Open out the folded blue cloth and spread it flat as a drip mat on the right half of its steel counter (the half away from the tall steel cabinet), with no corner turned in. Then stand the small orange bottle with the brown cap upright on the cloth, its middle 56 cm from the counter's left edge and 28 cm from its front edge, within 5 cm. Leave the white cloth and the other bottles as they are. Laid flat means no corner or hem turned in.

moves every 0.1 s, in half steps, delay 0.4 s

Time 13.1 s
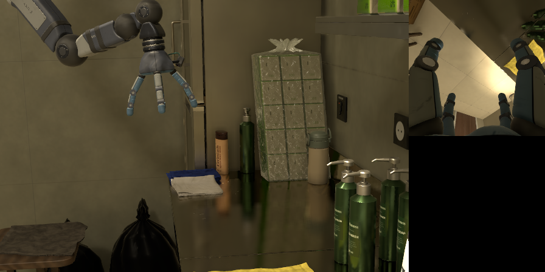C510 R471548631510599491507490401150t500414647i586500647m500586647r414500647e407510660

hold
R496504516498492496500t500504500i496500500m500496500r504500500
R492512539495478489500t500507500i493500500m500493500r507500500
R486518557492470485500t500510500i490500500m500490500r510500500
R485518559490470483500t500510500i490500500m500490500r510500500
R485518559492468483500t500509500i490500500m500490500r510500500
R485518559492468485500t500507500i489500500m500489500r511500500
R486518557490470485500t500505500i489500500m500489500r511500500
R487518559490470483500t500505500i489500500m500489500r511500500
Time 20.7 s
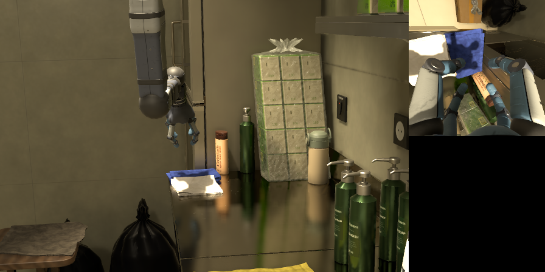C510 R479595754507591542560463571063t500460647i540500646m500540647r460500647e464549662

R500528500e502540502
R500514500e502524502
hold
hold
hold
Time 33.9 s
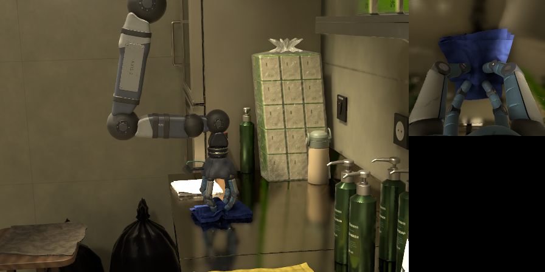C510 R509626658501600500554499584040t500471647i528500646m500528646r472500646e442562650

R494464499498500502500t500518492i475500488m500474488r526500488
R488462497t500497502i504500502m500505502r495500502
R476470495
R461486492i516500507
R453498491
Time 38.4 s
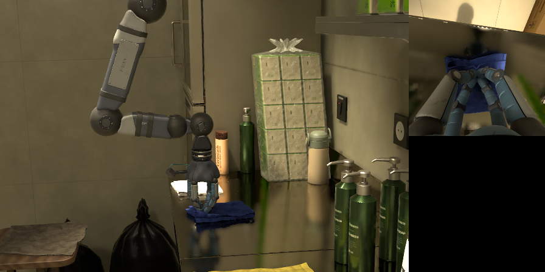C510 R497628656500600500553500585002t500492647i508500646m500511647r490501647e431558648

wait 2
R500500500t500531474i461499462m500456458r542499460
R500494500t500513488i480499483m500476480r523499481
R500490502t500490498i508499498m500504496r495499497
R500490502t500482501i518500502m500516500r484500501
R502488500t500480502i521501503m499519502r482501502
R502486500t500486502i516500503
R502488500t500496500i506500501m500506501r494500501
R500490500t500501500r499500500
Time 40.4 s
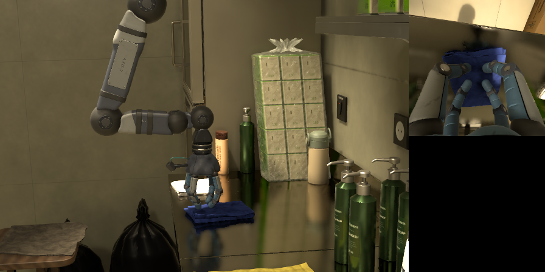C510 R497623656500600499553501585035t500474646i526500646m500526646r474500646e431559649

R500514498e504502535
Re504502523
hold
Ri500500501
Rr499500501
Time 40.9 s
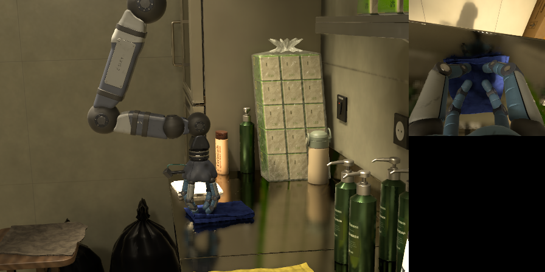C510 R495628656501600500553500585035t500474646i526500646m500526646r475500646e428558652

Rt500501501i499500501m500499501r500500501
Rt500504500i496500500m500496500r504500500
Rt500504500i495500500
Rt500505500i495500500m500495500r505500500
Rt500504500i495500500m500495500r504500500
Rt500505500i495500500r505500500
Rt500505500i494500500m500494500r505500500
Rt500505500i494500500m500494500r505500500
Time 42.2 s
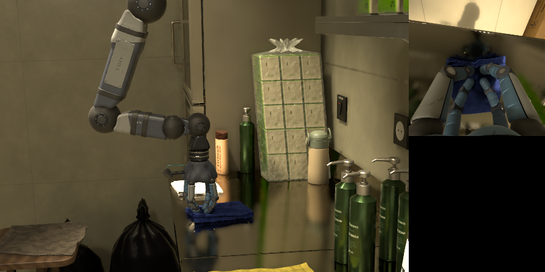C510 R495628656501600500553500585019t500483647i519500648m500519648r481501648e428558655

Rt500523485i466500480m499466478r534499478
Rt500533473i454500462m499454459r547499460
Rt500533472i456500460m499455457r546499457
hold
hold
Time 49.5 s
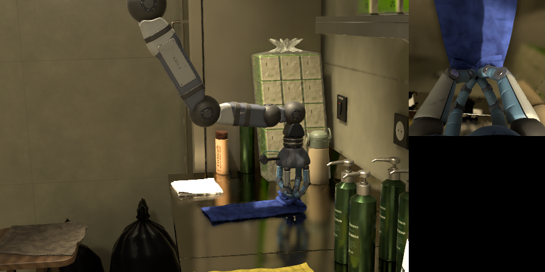C510 R565623672500600500552500585004t500490645i512499644m501510645r488500645e499556660

Ri501500500m500501500
R508502503i499500500m500498500r501500500
R523508507
R537510508498500500500
R543506511
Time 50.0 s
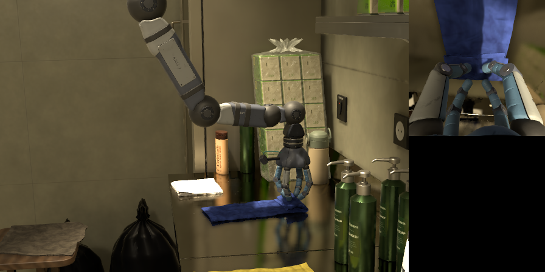C510 R565623672500600500552500585034t500475647i525500647m500525647r475500647e499556660

R543498511500500500500
R543488511
R533474510
R515460514
R495462524
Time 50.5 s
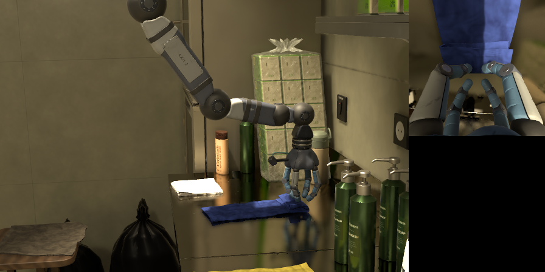C510 R573625674499600500552501585031t500476647i524500647m500524647r476500647e507551662

R482480538
R479494540
R487500523
hold
hold
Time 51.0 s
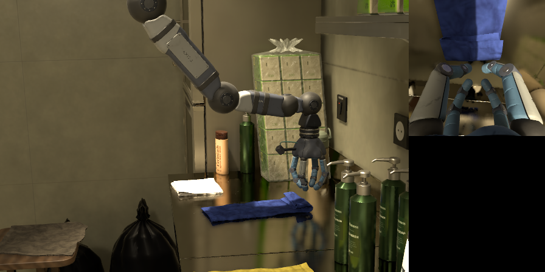C510 R577617679500600500552500585031t500476647i524500647m500524647r476500647e513547664

R484502484504502484500
R468500466507504471500
R453504454508504465500
R462498460508504463500
R460500459508506465500
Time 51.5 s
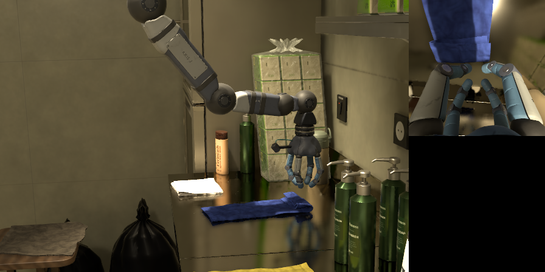C510 R575617683501600500553499585031t500476647i524500647m500524647r476500647e511548666

R460502459506506464500
R462500460504504462500
R462502462504504464500
R468512464501504470500
R473524471501504474500
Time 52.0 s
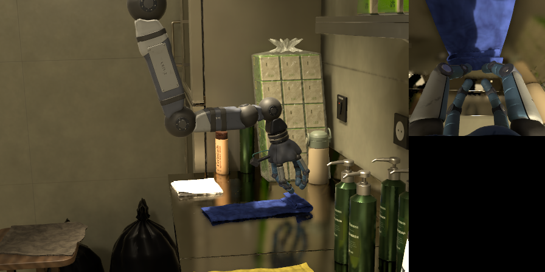C510 R565617672533594507552476582031t500476647i524500647m500524647r476500647e482562656

R480532478500502480500
R488536485498500486500
R507528493499500492500
R520520500500500496500
R530510505
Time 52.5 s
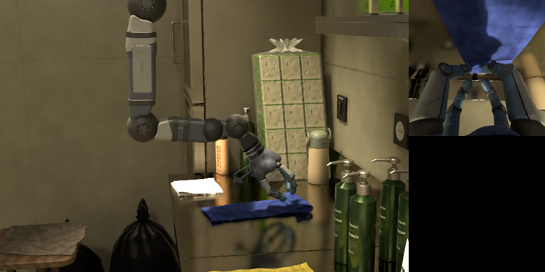C510 R557620663558581507546460579031t500476647i524500647m500524647r476500647e456564652

R531504508
R533500508
R535498508498498500500
R535498508
R535496508500498502500
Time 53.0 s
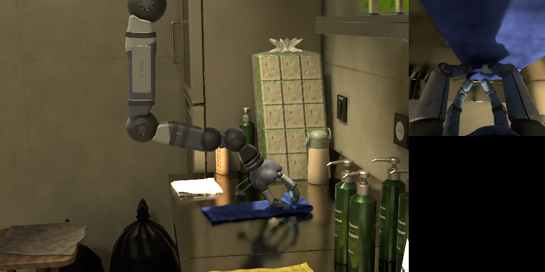C510 R561625663563577507543458580031t500476647i524500647m500524647r476500647e455564652

R539492508
R541490509
R541490511502500502500
R541488511502500504500
R545486511499498506500
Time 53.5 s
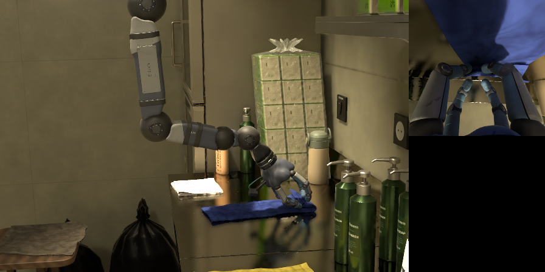C510 R571625665562578507542458580031t500476647i524500647m500524647r476500647e465565653

R547486513499498508500
R547482515499498512500
R538474516498498516500
R516460520498498522500
R494454521497498526500
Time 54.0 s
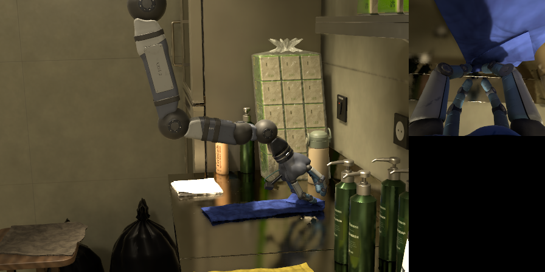C510 R582622668560580508543460581031t500476647i524500647m500524647r476500647e477563654

R490470517500500518500
R495490506
hold
hold
hold
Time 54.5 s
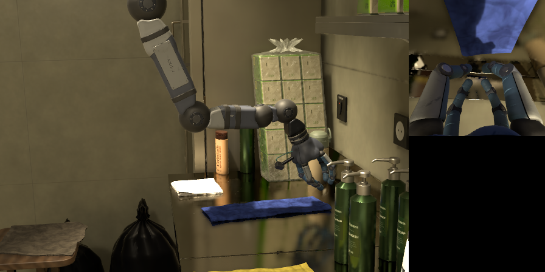C510 R587613673545589507548469582031t500476647i524500647m500524647r476500647e492559657

R500510500e500510500
R500528500e500526502
R500540500e500538502
R500540500e500542500
R500534500e500538500
R500518500e500524500
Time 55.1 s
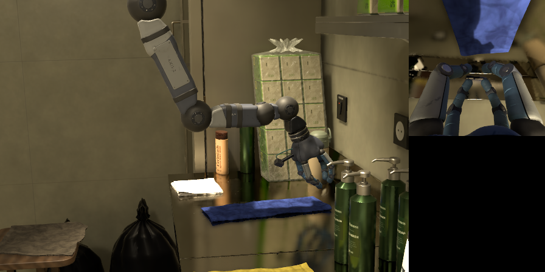C510 R587613673544590508549469582031t500476647i524500647m500524647r476500647e493559657

hold
hold
hold
hold
R496502514496498514500
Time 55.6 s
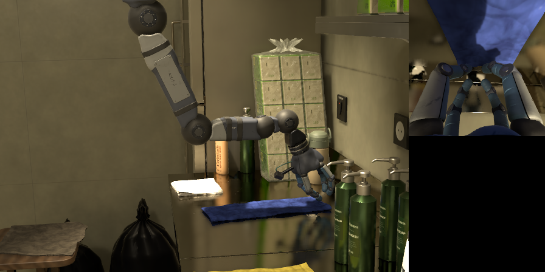C510 R587622673543590508549469582031t500476647i524500647m500524647r476500647e493569657

R491504527495496530500
R492500533494496534500
R488502531494496536500
R488502533494496536500e564456535
R490502531492496533500e563448545
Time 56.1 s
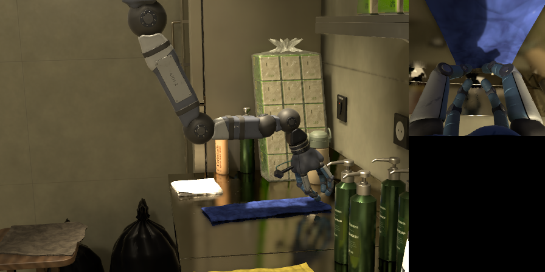C510 R586623675537593507550474583031t500476647i524500647m500524647r476500647e495568658

R489508529493496527500e551454534
R491518523494496517500e537466514
R492522513497498510500e522482502
R495520509
R498518502
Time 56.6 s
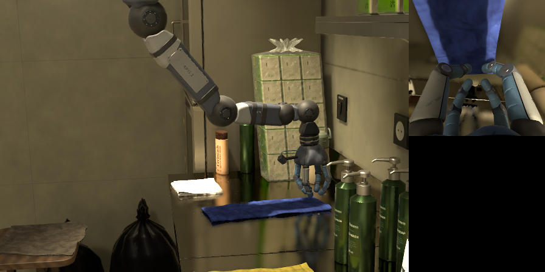C510 R582624683506600502552495585031t500476647i524500647m500524647r476500647e512557667

R500512500
R500506500
hold
hold
Rt500504500i496500500m500497500r504500500
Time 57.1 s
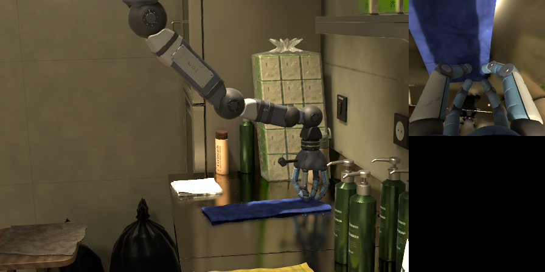C510 R581629686500600500551500586031t500476647i524500647m500523647r476500647e518552669

Rt500505500i495500500m500495500r505500500
Rt500505500i495500500r505500500
Rt500505500i495500500m500495500r505500500
Rt500506500i495500500m500495500r505500500
Rt500506500i495500500m500495500r506500500
Rt500506500i494500500m500494500r506500500
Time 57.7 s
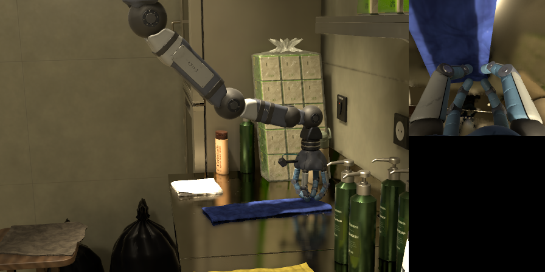C510 R581629686500600500551500586026t500479647i521500647m500521647r479500647e518552669

Rt500506500i494500500m500494500r506500500
Rt500507499i494500499m500494499r507500499
Rt500507499i493500499m500494499r508500499
Rt500503499i492500499m500495499r508500499
Rt500510495i488500494m500488494r513500493
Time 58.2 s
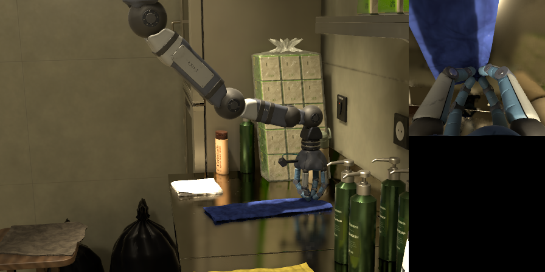C510 R581629686500600500551500586013t500486647i515500647m500515647r485500647e518552669

Rt500525484i468500477m500468478r533500476
Rt500537472i454500457m500454458r547500456
Rt500539467i451500450m500451451r550500449
hold
hold
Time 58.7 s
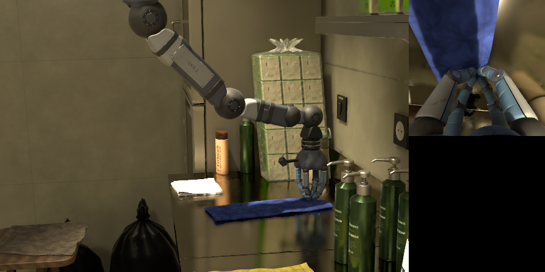C510 R581628686500600500551500586008t500488649i512500649m500512648r488500649e518552669

hold
R497488494
R497470488
R501462476
R504466468500500502500
R503480476
R503492492500500500500
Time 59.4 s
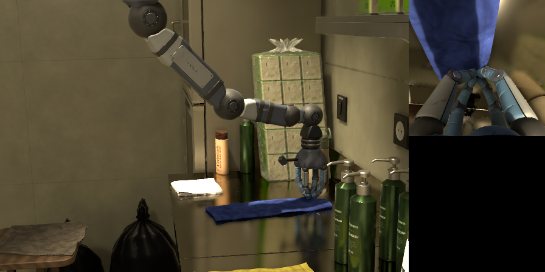C510 R581627686500600500551500586004t500491647i510501647m500511647r490501648e517552668

hold
hold
hold
R501506510t500537469i453499452m500453453r548499451
R502512518t500527478i462499467m500462467r538499466
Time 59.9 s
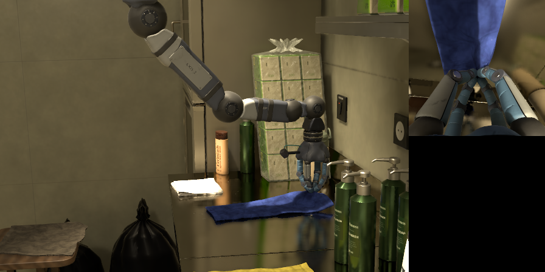C510 R581621681500600500551500586004t500491647i510501647m500511647r490501648e516554665

R504512521t500507492i487499489m500486489r513499488
R504510517t500491499i508500499m500507499r492499498
R505506513t500489500i511500500m500511500r489500500
R505502509t500489501i511501501m501512501r489500501
R505500507t500494501i507500501m501508501r493500501
R504498504t500499500i502500500m500502500r498500500
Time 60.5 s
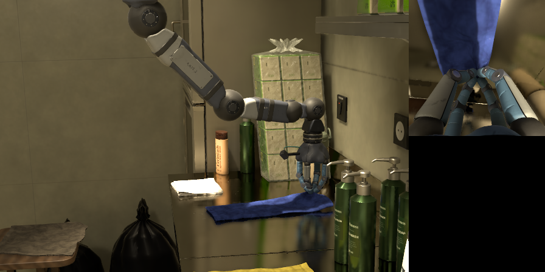C510 R582623684500600500551500586005t500490647i511500647m500511646r489500647e517552667

R502498504m500499500
Ri499500500r501500500
hold
hold
R502510498500502500500
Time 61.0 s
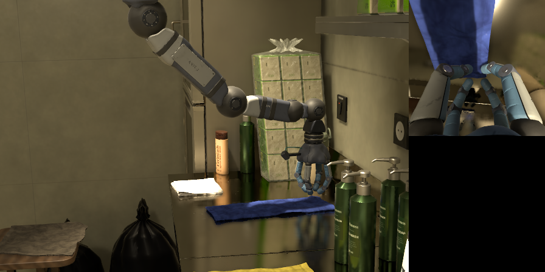C510 R583623686500600500551500586028t500478647i522500647m500522646r478500646e519550669

R502520498500504500500
R502522498
R502520500
R500516500
R500512500
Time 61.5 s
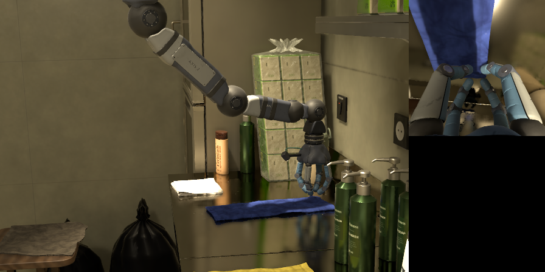C510 R583625686500600500552500586025t500479646i521500647m500521646r479500646e520550669

hold
R500502500
hold
Rm500501501
Rt500501500i499500500m500500501r501500500
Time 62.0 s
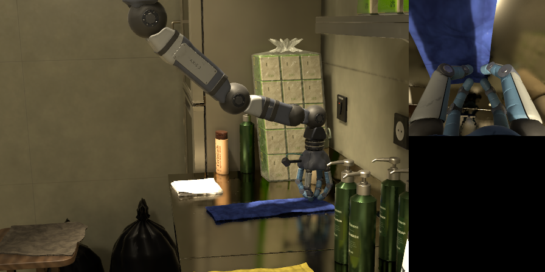C510 R583629686500600500552500585025t500479646i521500646m500520646r479500646e521548669

Rt500504500i495500500m500496500r504500500
hold
Rt500504500i495500500m500495500r504500500
Rt500505500i495500500m500496500r504500500
Ri495500500m500495500r504500500
Rt500505500i494500500m500495500r505500500
Rt500505500i494500500m500495500r505500500
Rt500505500i494500500m500494500r505500500
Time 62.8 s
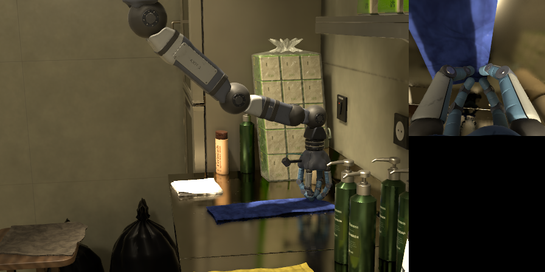C510 R584629686500600500552500585017t500483647i516500647m500517647r483500646e521548669

Rt500506500i493500499m500494500r506500500
Rt500507499i492500498m500493499r506500499
Rt500503499i496500498m500498499r508500499
Rm500498498r509500498
Rt500518490i475500485m500475486r523500486
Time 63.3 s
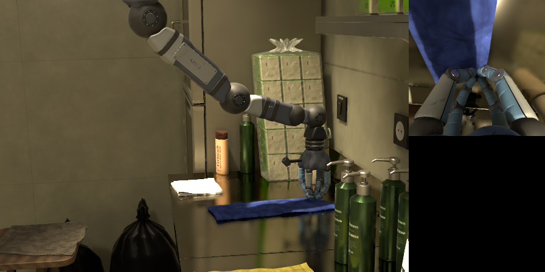C510 R584629686500600500552500585008t500488648i512500648m500513648r487500648e521548669

Rt500531478i459500466m499458467r539500466
R496506500500500500500t500539467i450501448m499449449r548500448
Ri452501449m500451449
Rt500537468i453502450r547500450
Rm500452450
hold
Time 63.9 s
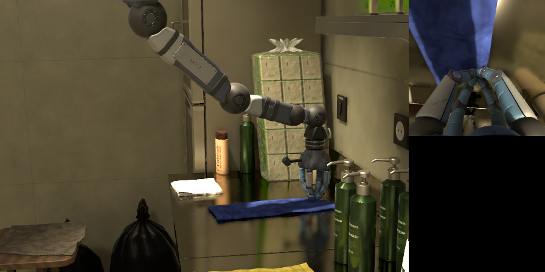C510 R584628686500600500553500585003t500491648i508499647m500510648r491500648e521548669

hold
R496492496
R497478490
R500470480
R503472474e499508476
R502482480
hold
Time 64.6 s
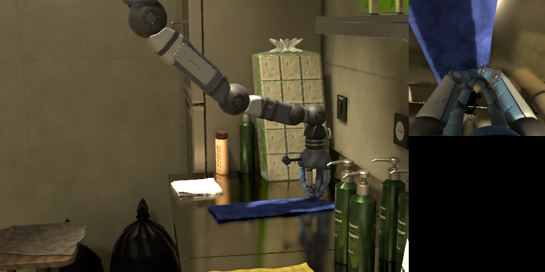C510 R584627686500600500552500585001t500492647i507498647m500509647r491500647e521549669

hold
hold
hold
R502478480501498492500
R505456458504494482500
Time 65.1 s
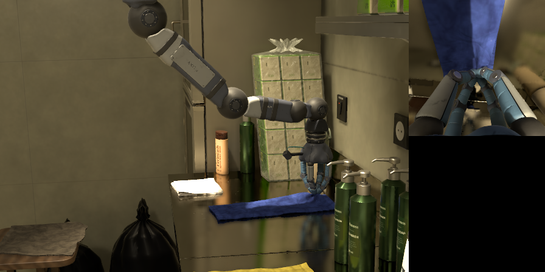C510 R584622682500600500552500585001t500492647i507498647m500509647r491500647e520551665

R502452442504492480500
R505456440502492480500
R510468431498492482500
R510482429496492485500
R512494427495490491500
R512506427494490499500
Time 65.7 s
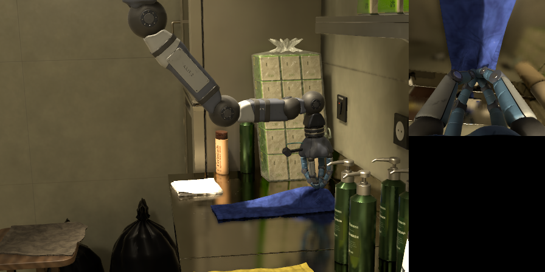C510 R585615674510599502549493587001t500492647i507498647m500509647r491500647e513557662

R512520429495492506500t500536469
R511530435495494508500
R510536447497494510500
R509538455497496508500
R508538461499496508500
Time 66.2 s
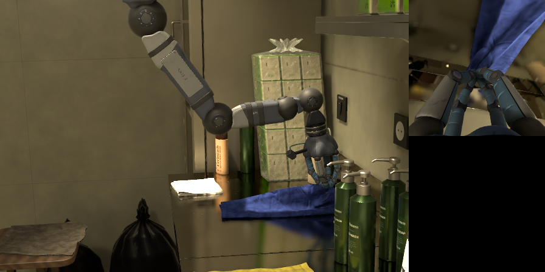C510 R588611655520598501541491591001t500492647i507499647m500509647r491499647e509560654

R504540462499496508500
R505526476500498504500
hold
hold
hold
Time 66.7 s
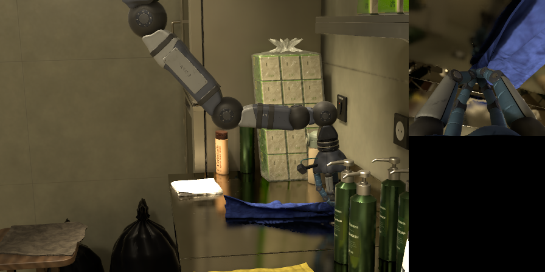C510 R590621641512599499536497593001t500492647i507499647m500509647r491499647e516555648

R500500500
hold
hold
hold
Rt500535470i454501453m500453453r546501453
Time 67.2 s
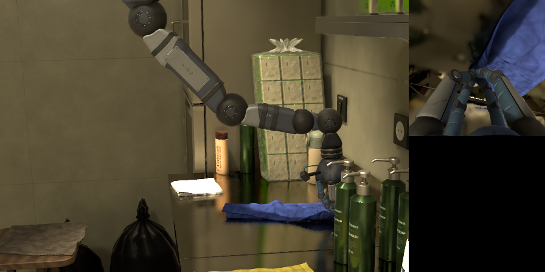C510 R591624638510599499536497593001t500492647i507499647m500509647r491499647e518553646

Rt500522482i468501472m500466471r533501471
Rt500501495i495501493m500493492r506501492
Rt500488500i513502500m500511499r488501499
Rt500486501i515502501m500514500r486502500
Rt500487502i516502502m500514502r485502502
Rt500495500i507501501m500507501r493500501
Rt500499500m500501500r499500500
R503502494500500496500t500501500i499500500m500499500r501500500
R506506481498502486500
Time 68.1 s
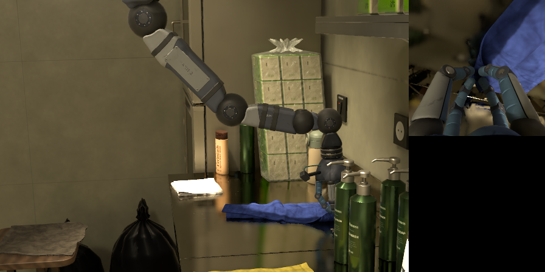C510 R591624638510599499536497593021t500481646i518500646m500518645r482500646e518553646

R510508467496504479500
R515504459496504479500
R517492454496506483500i499500500
R508476461498508484500
R495462475498510484500
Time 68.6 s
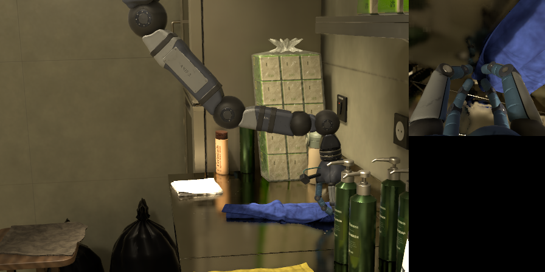C510 R592625635517599498536496593027t500478646i522500646m500522646r478500646e516555646

R473456493500514484500
R450458515502516484500
R422472528506518485500
R407484540508518487500
R401490543510518487500
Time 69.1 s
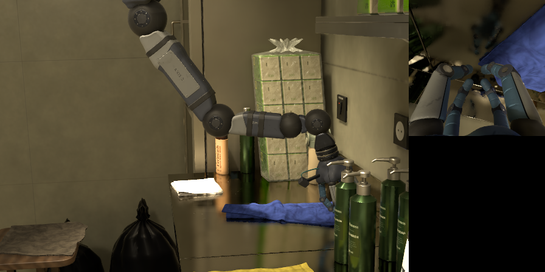C510 R594619626532595493542492590027t500478646i521500646m500522646r478500646e509560643

R403490543510518487500
R401492543511518489500
R403494543513518493500
R405500544514520502500
R407508542515520512500
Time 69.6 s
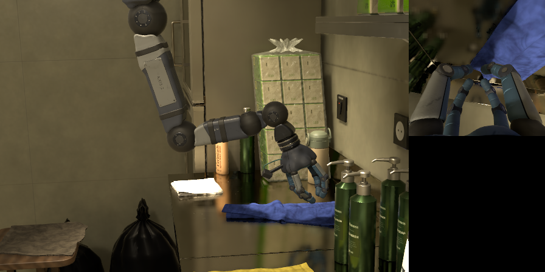C510 R572612634544590493555480581027t500478646i521500646m500522646r478500646e484572649

R411516540516520520500
R413520543515520524500
R413520541515520526500
R411522538513520526500
R413522539511522527500
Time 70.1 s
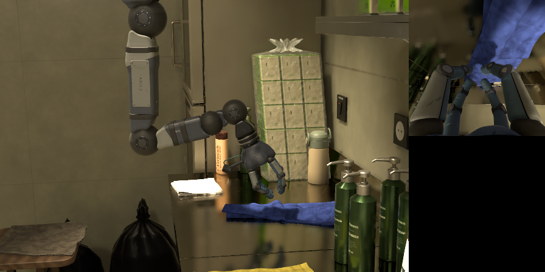C510 R545612645542591496569471567027t500478646i521500646m500522646r478500646e457574653

R424518534507520525500
R460508520504510515500
R487504507
hold
R500500500500500500500
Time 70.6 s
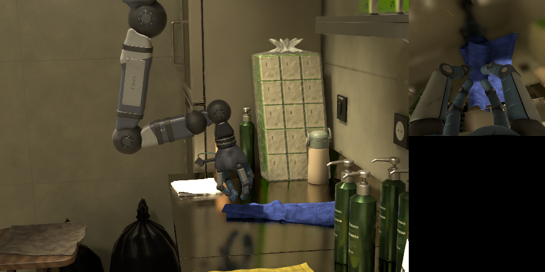C510 R521617656519598501586483548027t500478646i521500646m500522646r478500646e445573652

hold
hold
R508516499498500514500
R512530499497500526500
R514530500498500522500
R504530498498500514500
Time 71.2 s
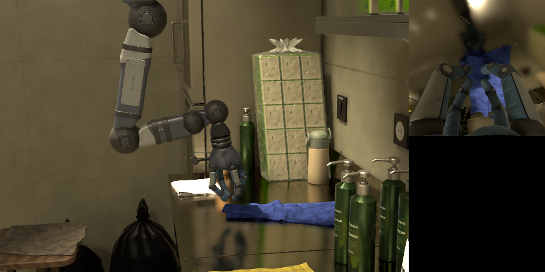C510 R517618657516599501588486546027t500478646i521500646m500522646r478500646e443572651

R500526498
R502520500
R500516500
R500512500
R500506500
